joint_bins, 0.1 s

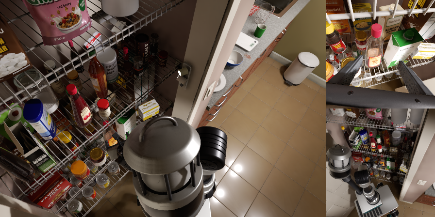R joints -17 2 59 143 -85 34 -58, 264 352 248, 63 31 -71, 45 -89 1, 96. Torso joints 292. Camera -187 204 1248, 54 -7 -84, 0 -100 8

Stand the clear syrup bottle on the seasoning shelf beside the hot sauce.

125 134 128 127 124 134 131 190 128
